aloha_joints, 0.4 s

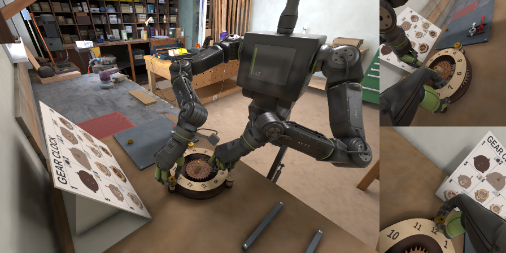R joints 76 13 -89 68 43 -68 72, 633 -42 908, 0 0 -100, 99 -12 0, 16, tips 14 28 124, 24 59 125, 6 61 125, -10 42 57, -22 41 52. L joints 36 27 -45 107 46 -73 0, 466 47 895, 2 -1 -100, -63 78 -2, 26, tips 15 -27 124, 23 -67 125, 6 -68 125, -10 -43 56, -22 -42 51. Torso joints 461. Base. Camera 886 252 1362, -63 -55 -54, -67 74 2
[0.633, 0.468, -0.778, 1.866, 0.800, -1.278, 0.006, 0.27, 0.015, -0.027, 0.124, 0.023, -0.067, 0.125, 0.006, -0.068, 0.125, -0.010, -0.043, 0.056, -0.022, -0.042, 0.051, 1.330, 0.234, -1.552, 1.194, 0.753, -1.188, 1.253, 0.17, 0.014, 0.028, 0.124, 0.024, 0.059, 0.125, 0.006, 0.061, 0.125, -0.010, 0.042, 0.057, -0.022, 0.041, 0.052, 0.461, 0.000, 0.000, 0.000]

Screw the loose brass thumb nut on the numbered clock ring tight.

[0.634, 0.468, -0.778, 1.865, 0.800, -1.278, 0.007, 0.11, 0.017, -0.043, 0.120, 0.023, -0.059, 0.123, 0.006, -0.060, 0.122, -0.010, -0.043, 0.056, -0.022, -0.042, 0.051, 1.327, -0.056, -1.510, 0.804, 0.708, -1.560, 1.747, 0.02, 0.017, 0.046, 0.119, 0.022, 0.051, 0.122, 0.006, 0.053, 0.122, -0.010, 0.042, 0.057, -0.022, 0.042, 0.051, 0.461, 0.000, 0.000, 0.000]
